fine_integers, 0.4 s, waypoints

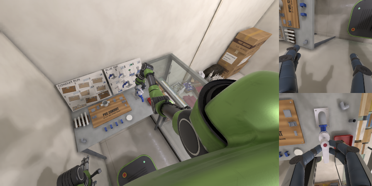R 640 -349 201, 0 -6 -100, 0 -100 6, 13, tips 0 -16 144, 12 15 147, -12 13 147. L 243 220 194, 43 0 -90, -90 0 -43, 126, tips 0 75 145, 12 -74 147, -12 -74 147. Camera 98 -37 983, 52 -29 -80, -48 -88 0
63991,-34897,20051,30836,30,-23,1302,0,-1603,14393,1151,1543,14667,-1152,1276,14659,24318,22048,19403,-19713,19728,-4452,12610,0,7517,14543,1152,-7406,14654,-1151,-7406,14654

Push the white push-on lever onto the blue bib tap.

63927,-34826,18431,29815,173,321,0,0,897,13193,1152,-857,13467,-1151,-915,13564,24282,22069,19409,-19708,19726,-4459,12610,0,7519,14542,1151,-7410,14652,-1152,-7410,14652
